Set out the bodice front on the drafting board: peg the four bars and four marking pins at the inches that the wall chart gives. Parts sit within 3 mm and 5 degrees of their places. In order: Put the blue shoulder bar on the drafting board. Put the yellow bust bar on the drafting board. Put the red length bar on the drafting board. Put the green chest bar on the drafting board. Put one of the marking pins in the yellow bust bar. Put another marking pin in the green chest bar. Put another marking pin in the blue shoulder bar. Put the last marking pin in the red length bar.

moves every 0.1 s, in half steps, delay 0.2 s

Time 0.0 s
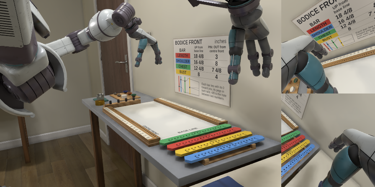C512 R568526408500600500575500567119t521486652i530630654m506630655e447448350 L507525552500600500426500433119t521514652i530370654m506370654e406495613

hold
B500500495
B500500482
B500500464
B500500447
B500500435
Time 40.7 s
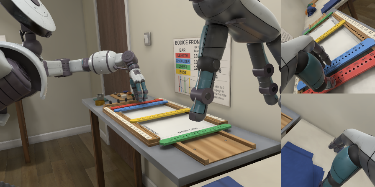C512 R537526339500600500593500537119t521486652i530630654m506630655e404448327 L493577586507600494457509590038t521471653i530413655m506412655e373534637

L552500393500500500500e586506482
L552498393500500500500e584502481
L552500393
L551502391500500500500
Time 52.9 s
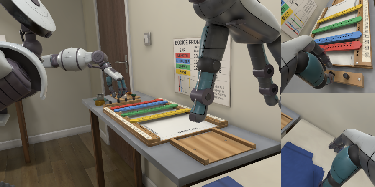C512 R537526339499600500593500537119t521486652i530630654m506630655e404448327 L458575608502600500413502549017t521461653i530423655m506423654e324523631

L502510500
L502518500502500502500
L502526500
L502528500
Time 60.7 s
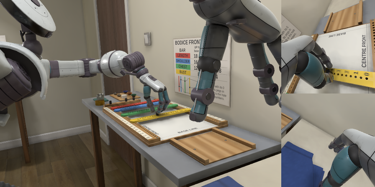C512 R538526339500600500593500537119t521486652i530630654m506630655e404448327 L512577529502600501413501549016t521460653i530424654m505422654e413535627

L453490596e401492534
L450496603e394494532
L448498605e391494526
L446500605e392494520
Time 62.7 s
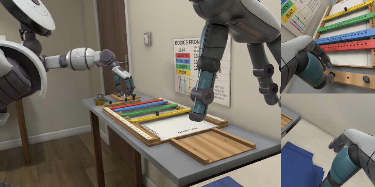C512 R537526339500600500593500537119t521486652i530630654m506630655e404447327 L469575613502600501413501549017t521460653i530423654m505423654e335525635

hold
L500508500
L500518500
L500528500
L500528500
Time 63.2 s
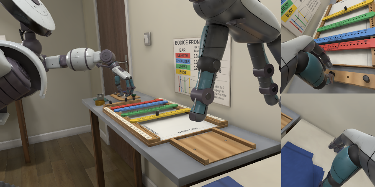C512 R537526339500600500593500537119t521486652i530630654m506630655e404447327 L469576613501600501413501549017t521460653i530423654m505423654e335525635

L500524500
L500518500
hold
hold
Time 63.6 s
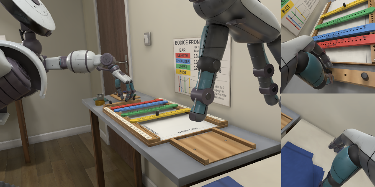C512 R537526339500600500593500537119t521486652i530630654m506630655e404447327 L469581614501600501413501549017t521460653i530423654m505423654e335526635

hold
L500500500t500498500i500502500m500503500
Lt500497500i500503500m500504500
Li500504500m500504500
Lt500497500i500504500m500504500
Li500504500m500504500
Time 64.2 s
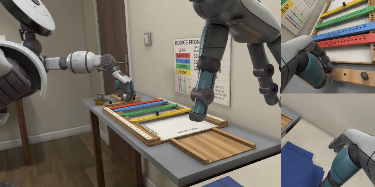C512 R537526339500600500593500537119t521486652i530630654m506630655e404447327 L469582613501600501413501549013t521459653i530425654m505426654e335526635

Lt500497500i500504500m500504500
Li500499500m500502500
Lt500500501m500499500
Lt501498499i500503499m501501499
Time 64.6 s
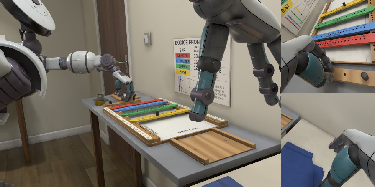C512 R537526339500600500593500537119t521486652i530630654m506630655e404447327 L469582613501600501413501549006t521456653i530429655m505430654e335526635

Lt501494498i500506499m501503499
Lt501496498i500505499m500503499
Lt500496499m500503499
Lt500495499
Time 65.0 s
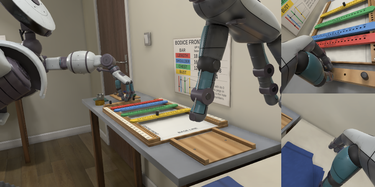C512 R537526339500600500593500537119t521486652i530630654m506630655e404447327 L469582613502600501413501549005t522455653i530430654m506430654e335526635

hold
Li499504499m500503499
hold
hold
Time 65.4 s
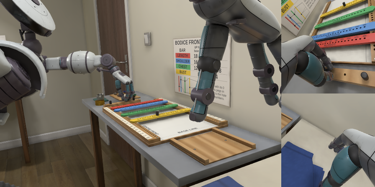C512 R537526339500600500593500537119t521486652i530630654m506630655e404447327 L469582613502600501413501549004t522454653i530430654m506430654e335526635

L500492500
L500482500
L505466495
L514458487
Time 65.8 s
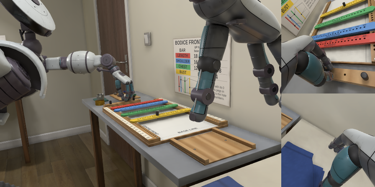C512 R537526339500600500593500537119t521486652i530630654m506630655e404447327 L469582613501600501413501549003t521455653i530431655m505431654e335526635

L533462468
L552472450
L571486430e584508513
L581494420e598506513
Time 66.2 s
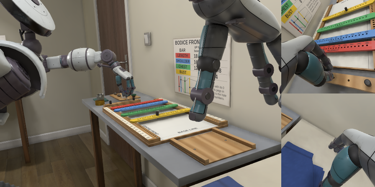C512 R537526339500600500593500537119t521486652i530630654m506630655e404447327 L472574611502600501413501548003t521455653i530431654m505431654e338526635

L584498415500500500500
L584498415
L584498415
L584500415
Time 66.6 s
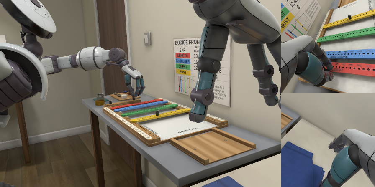C512 R537526339499600500593501537119t521486652i530630654m506630655e404449328 L488573596501600501413500549003t521455653i530431654m505431654e357528638

L584502415t500493498i500505498
L583502418t500492498e605504483
L575506423i500506498m501503499e594500481
L565506433i500505498
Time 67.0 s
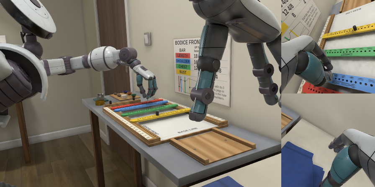C512 R537526339500600500593500537119t521486652i530630654m506630655e404449328 L505572579501600501413500549003t521455653i530431654m505431654e379531637

L546510453
L529506472m500504498
L512504488
Lt500496498i499503499m500503498
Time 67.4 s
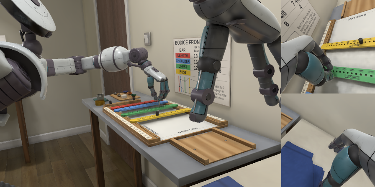C512 R538526339500600500593501537119t521486652i530630654m506630655e404448327 L519573565500600501413500549003t521454653i530432654m506431655e398531633

hold
Lm500503499
hold
L500502502
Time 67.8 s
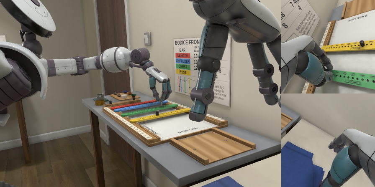C512 R537526339500600500593500537119t521486652i530630654m506630655e404448327 L520574564501600501413501549003t521455652i530431654m506431654e399532632

L500504500
L502508500
L502510498
L502512500
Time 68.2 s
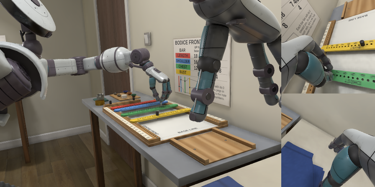C512 R537526339500600500593500537119t521486652i530630654m506630655e404448327 L520574564501600501413501549003t521455652i530431654m505431654e399532632

L500512500
L500512500
L498512500
L500512500
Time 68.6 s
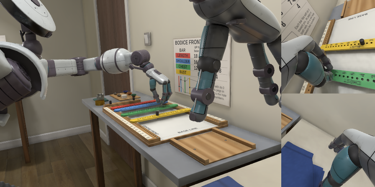C512 R537526339500600500593500537119t521486652i530630654m506630655e404448327 L520576564501600501413501549003t521455652i530431654m505431654e399533632

L500512500
L500512500
L500512500
L500510500
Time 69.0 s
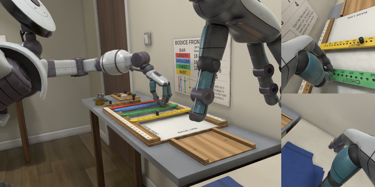C512 R537526339500600500593500537119t521486652i530630654m506630655e404448327 L520579564501600501413501549003t521455652i530431654m505431654e399534632

L500506500
hold
hold
Lt500497499i500502499m500501499
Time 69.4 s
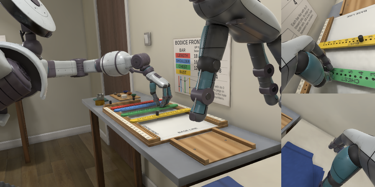C512 R537526339500600500593500537119t521486652i530630654m506630655e404448327 L520581564501600501413501549003t521455652i530431654m505431654e399535632

L500500500t500499500i500501500m500501500
Lt500501500i500499500m500499500
hold
L500498500t500501500i500499500m500499500
Lt500501500i500498500m500498500
L500490500t500504500i500495500m500496500
L498484502m500495500
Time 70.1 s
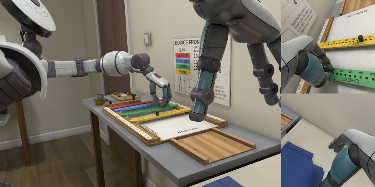C512 R537526339500600500593500537119t521486652i530630654m506630655e404448327 L520581564501600501413501549006t521456652i530430654m505430655e399535632

L492472512i500496500e491484504
L482468526m500497500e477480508
L468468547e452482515
L453478566t500501501i500499501e432490518
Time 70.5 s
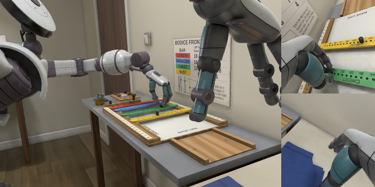C512 R537526339500600500593500537119t521486652i530630654m506630655e404448327 L520578564501600501413501549014t521460652i530425654m505425655e398533633

L442488584498500500500m501500500e414492520
L437496591e411496516
L436498593e411496512
L435500591e408492511
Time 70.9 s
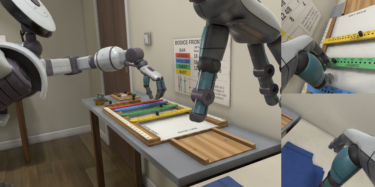C512 R537526339500600500593500537119t521486652i530630654m506630655e404448327 L511573576502600501413501549017t521461653i530423655m505423655e385531636

L436502593
L436502593
L436500593
L439504588
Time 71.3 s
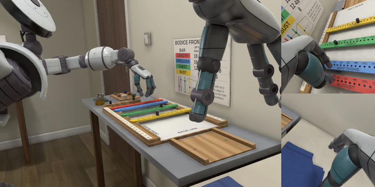C512 R537526339500600500593500537119t521486652i530630654m506630655e404448327 L498573595502600500413502549017t521461653i530424655m506423654e367529638

L447508579
L455512563
L469512544
L481508528
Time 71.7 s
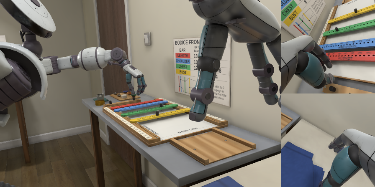C512 R537526339500600500593500537119t521486652i530630654m506630655e404448327 L484574614502600500413502549017t521461653i530424655m506423654e349529637

L492504512
L497502505
hold
hold
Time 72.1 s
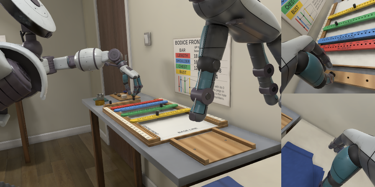C512 R537526339500600500593500537119t521486652i530630654m506630655e404448327 L481575619502600500413501549017t521461653i530424655m506424654e347528637

hold
L500508500
L502518500
L500528500e500498500
L500528500
L500524500
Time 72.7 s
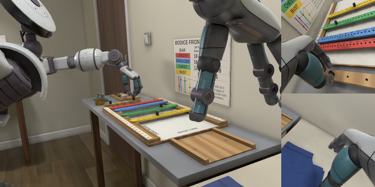C512 R537526339500600500593500537119t521486652i530630654m506630655e404448327 L481577619501600500413501549017t521461653i530424655m506424654e347529637

L500518498
L500510500
hold
hold
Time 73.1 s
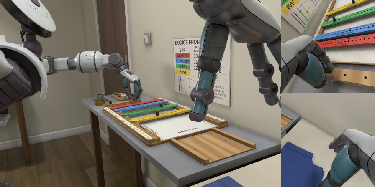C512 R537526339500600500593500537119t521486652i530630654m506630655e404448327 L481582619501600500413501549017t521461653i530424655m506424654e347529637

Lt500498500i500503500m500502500
Lt500494500i500506500m500505500
Li500507500
Lt500495500i500507500m500505500
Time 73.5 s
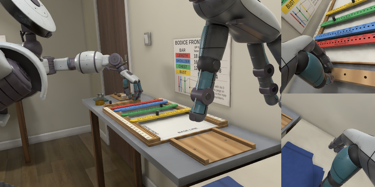C512 R537526339500600500593500537119t521486652i530630654m506630655e404448327 L481582619501600500413501549015t521460653i530425655m506425655e347529637

Lt500495500i500502499m500505500
Lt500499500i500503499m500501500
Lt501496498i500506498m500501499
Lt501492497i500508498m500502498
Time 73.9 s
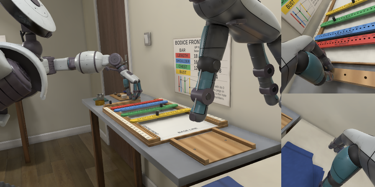C512 R537526339500600500593500537119t521486652i530630654m506630655e404448327 L481582619501600500413501549005t521455654i530430655m506429655e347529637

hold
L500500500m500503499
hold
hold
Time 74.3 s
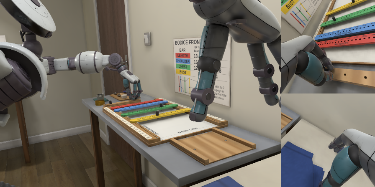C512 R537526339500600500593500537119t521486652i530630654m506630655e404448327 L481582619501600500413501549003t521454653i530432655m506429654e347529637

L500492500
L500482500
L503468495
L512460488
